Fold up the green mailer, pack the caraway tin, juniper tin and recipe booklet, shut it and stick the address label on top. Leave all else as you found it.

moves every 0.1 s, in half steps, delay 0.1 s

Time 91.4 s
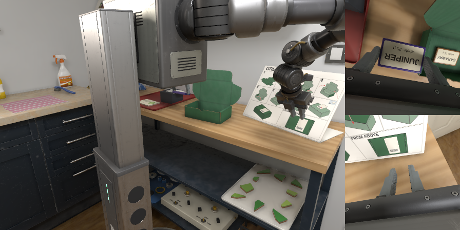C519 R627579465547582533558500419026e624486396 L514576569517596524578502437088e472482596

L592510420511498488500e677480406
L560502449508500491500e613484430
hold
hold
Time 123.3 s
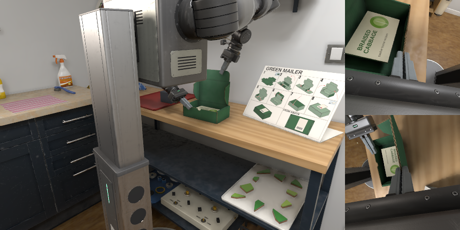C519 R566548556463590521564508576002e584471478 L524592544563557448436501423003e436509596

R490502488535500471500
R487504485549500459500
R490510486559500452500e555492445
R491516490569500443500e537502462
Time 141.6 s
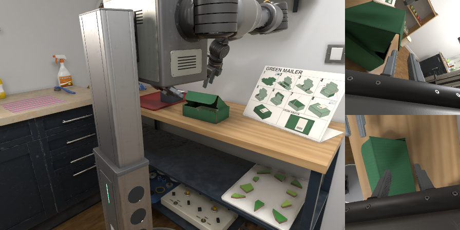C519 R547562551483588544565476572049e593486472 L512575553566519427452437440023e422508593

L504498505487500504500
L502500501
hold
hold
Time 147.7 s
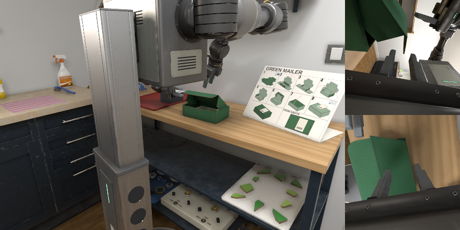C519 R547562551483588544565476572049e593486472 L512571553563503422489401488030e423514591

R499500498500500500503 L501500502504500501503
R496500495498500501500 L501504510520502496500
R495498489495500504505 L504508520539502491508
R493498481491500507500 L507514531563506486500
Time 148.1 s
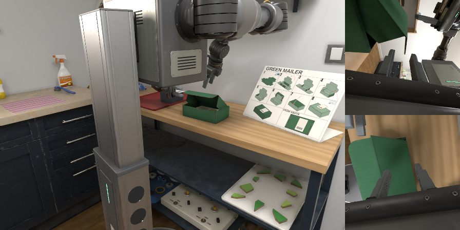C519 R546562551482588544565477573053e593486472 L512572554563508422487403480038e423513592

R491496476490500509500 L510516541581510483504e509432518
R488496474490498509500 L515516544589518483500
R488498474490498509504 L520516540589524485503
R488502474490500509500 L528516534588532489500
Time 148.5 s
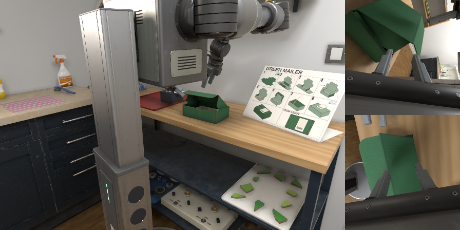C519 R544561546477590538565486574057e594485471 L515575562559541431473429435045e424501595

R489506476490500509500 L532514532585536492503
R488512480490500509500 L534512532584542495500
R489518482490500509504 L534514532581546500504
R490520486493500506500 L532520526571542507500
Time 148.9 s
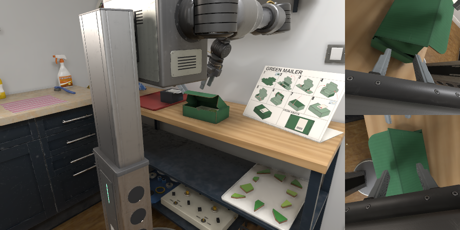C519 R542563542471590532566495575061e595486470 L521578568547573451450476417052e433492598

R491518490495500504500 L530530518556534515500e602468508
R494514493497500503500 L526536509538520518500
R496510495497500503500 L521536502526510518500
R499506496 L510524499513502511500
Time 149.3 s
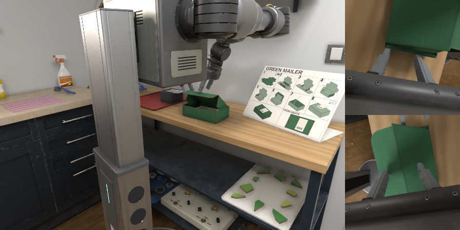C519 R541566540469591528566499575062e595489470 L526584572531591472434499425052e451486599

L501510498505500505503
hold
L498500499
hold
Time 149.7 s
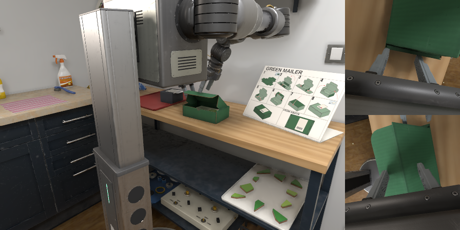C519 R540567540468591528566500575062e595490470 L527586572528593476434500425055e457486599

L502500499
hold
hold
hold
R500504500500498500500 L501510498
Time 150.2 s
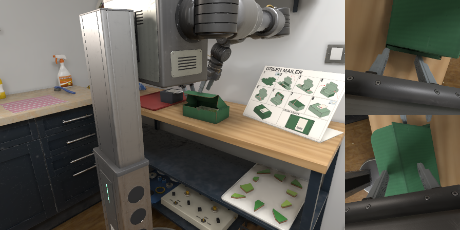C519 R540567540468591528566500575062e595490470 L527586572528593476434500425055e457486599

R502510499 L503522495500498500500
R502514499 L503524495
R500512500 L503516497
R500512500502500499500 L501508498
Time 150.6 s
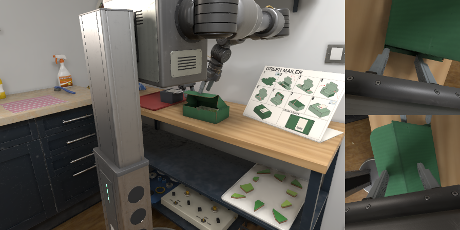C519 R541568540468591528566500576062e595491470 L528589571528593476435500424055e458489599

R498514499503500497497 L501504498
R499520498509500493500
R500522500513500488497
R505524503516500485500
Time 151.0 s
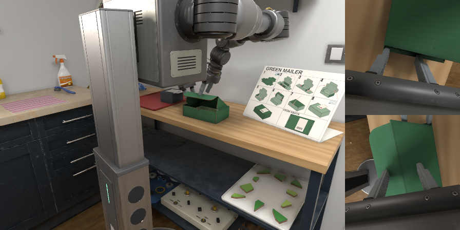C519 R540571540470591530565497576059e595493470 L528590571529593476435500424055e458489599

R505522505518500484500
R509520508518500484497
R509514510520500484500
R509514510518500484500
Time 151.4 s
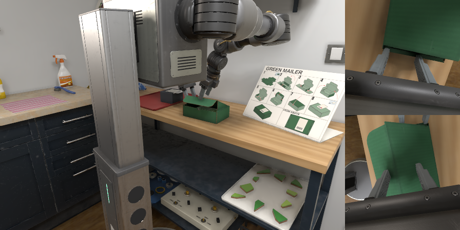C519 R541575540478589539564484575056e596496469 L528590571529593476435500424055e458489599

R504514507516500485500
R501514504515500487500 L498506501
R498512501514500490500
R500508500507502494497
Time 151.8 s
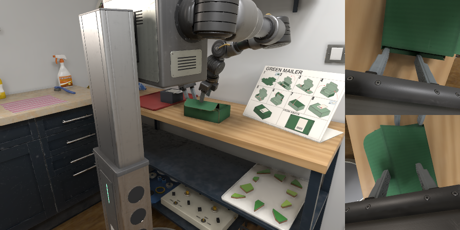C519 R542578541487586549562468572056e596498468 L528590571529593476435501424055e458489599

R501504502503502497497 L498506501499500502500
hold
hold
hold
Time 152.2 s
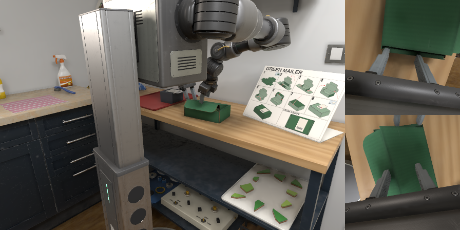C519 R542579541490584553561462570053e595499468 L528590571529593476435501424055e458489599

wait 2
R502486506495492504509 L502502501499492502500
R505468511490484509527 L504494507497482503500
R515454523485486513500 L511472530490468509500
R521450529480494516540 L516454549482456516504
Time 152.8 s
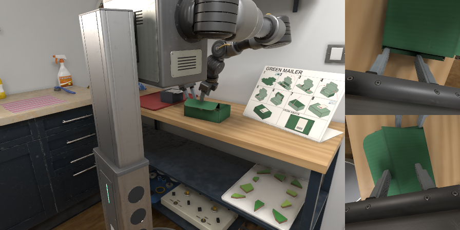C519 R542576542486585550558466574057e596497468 L528589571530593477439500421055e458489599

R520450526476500517527 L528452554474440524500
R513458515476500517516 L537468541469428530507
R498476499481500514500 L547484520468422534500e560500493
R487494483486500510505 L550498500469420536504e565510488
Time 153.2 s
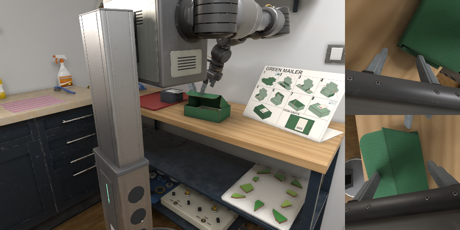C519 R545567547475590536559485579101e594489470 L533581581526593472474479406062e461486599

R482504472490500509500 L553506483469420538500e571522488
R481508470490500509500 L554512472470420540503e571526480
R483514476491500507500 L557516467472420541500
R487520485493500504500 L555520466476424540500
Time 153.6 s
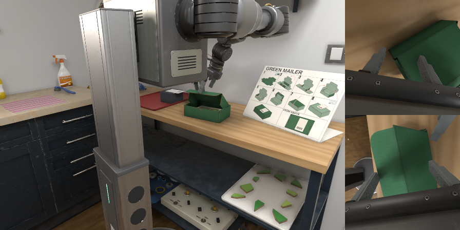C519 R542566542468590529560496580106e594489471 L543582579519591464534460415069e475489596

R493528491 L554536462482442530500
R497528497 L548550457489464520500
R499522498498500501500 L539550462495484510500
R499514498 L527540471
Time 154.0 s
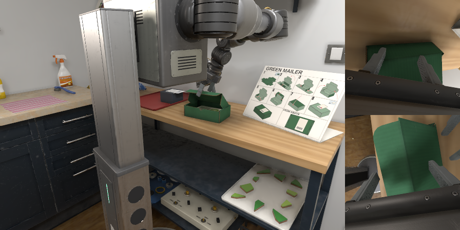C519 R541571540467591526560499580106e594492471 L554589571515590459573462443069e488497590

R499508498 L513522486
hold
L500500500
L500500500
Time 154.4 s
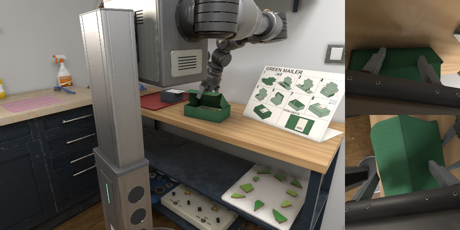C519 R541573540466591525560500580106e593494471 L558594568514590458575463445069e493502587

hold
R503494503 L499500498
R507488510 L496502495
R511484516501498502500 L495502495
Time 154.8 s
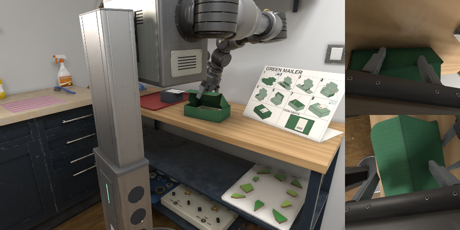C519 R541573540466591525560500580106e593493471 L558594568514590459574463445069e493502587

R511490516
R507502510502500499500 L499500498500498500500
R504520505505500496500
R502536501510500493497
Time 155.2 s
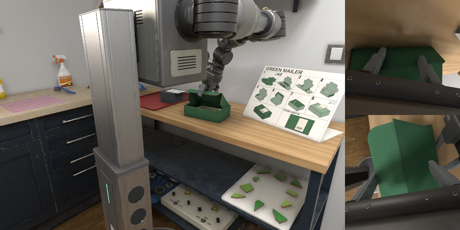C519 R542571543466590525559500580107e593492472 L557595567514590459575463445069e492502588

R503542503515500487500
R505538505518500484486
R506532507522500483500
R507524509524500483475
